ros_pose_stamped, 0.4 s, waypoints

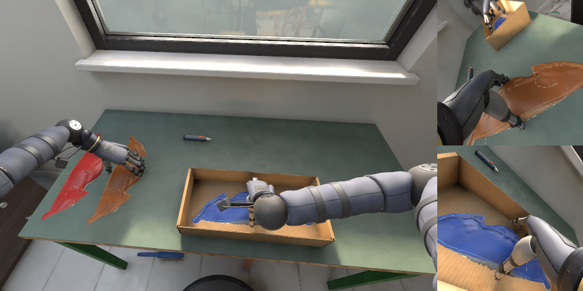R 394 -105 811, 0 0 -100, 100 -9 0, 96, tips 14 -19 120, 24 110 123, 6 108 124, -10 40 66, -21 39 59. L 523 346 796, 0 0 -100, 8 100 0, 96, tips 15 12 123, 21 -104 125, 4 -106 125, -13 -107 122, -28 -104 102. Base. Head 0 50. Camera 127 0 1421, 64 0 -77, 0 -100 0
right_pose: {position: {x: 0.3937, y: -0.1050, z: 0.8109}, orientation: {x: -0.737, y: -0.676, z: 0.002, w: 0.002}}
right_gripper: {position: 0.0960}
right_thumb: {thumb_x: 0.0142, thumb_y: -0.0188, thumb_z: 0.1203}
right_index: {index_x: 0.0243, index_y: 0.1102, index_z: 0.1225}
right_middle: {middle_x: 0.0064, middle_y: 0.1084, middle_z: 0.1244}
right_ring: {ring_x: -0.0097, ring_y: 0.0401, ring_z: 0.0660}
right_little: {little_x: -0.0215, little_y: 0.0390, little_z: 0.0594}
left_pose: {position: {x: 0.5230, y: 0.3464, z: 0.7961}, orientation: {x: -0.041, y: -0.999, z: -0.001, w: 0.001}}
left_gripper: {position: 0.0960}
left_thumb: {thumb_x: 0.0146, thumb_y: 0.0119, thumb_z: 0.1231}
left_index: {index_x: 0.0212, index_y: -0.1043, index_z: 0.1247}
left_middle: {middle_x: 0.0038, middle_y: -0.1062, middle_z: 0.1251}
left_ring: {ring_x: -0.0128, ring_y: -0.1072, ring_z: 0.1219}
left_little: {little_x: -0.0281, little_y: -0.1044, little_z: 0.1020}
base: {forward: 0.0000, left: 0.0000, turn_left: 0.000}
head: {pan: -0.002, tilt: 0.874}

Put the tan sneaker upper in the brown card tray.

right_pose: {position: {x: 0.3938, y: -0.1052, z: 0.8635}, orientation: {x: -0.737, y: -0.676, z: 0.002, w: 0.001}}
right_thumb: {thumb_x: 0.0147, thumb_y: -0.0136, thumb_z: 0.1227}
right_index: {index_x: 0.0240, index_y: 0.1068, index_z: 0.1239}
right_middle: {middle_x: 0.0060, middle_y: 0.1062, middle_z: 0.1251}
right_ring: {ring_x: -0.0098, ring_y: 0.0406, ring_z: 0.0659}
right_little: {little_x: -0.0209, little_y: 0.0388, little_z: 0.0595}
left_pose: {position: {x: 0.5227, y: 0.3471, z: 0.7955}, orientation: {x: -0.036, y: -0.999, z: 0.002, w: 0.001}}
left_gripper: {position: 0.0958}
left_thumb: {thumb_x: 0.0147, thumb_y: 0.0122, thumb_z: 0.1233}
left_index: {index_x: 0.0211, index_y: -0.1069, index_z: 0.1236}
left_middle: {middle_x: 0.0038, middle_y: -0.1062, middle_z: 0.1252}
left_little: {little_x: -0.0280, little_y: -0.1048, little_z: 0.1026}
base: {forward: 0.0000, left: 0.0000, turn_left: -0.001}
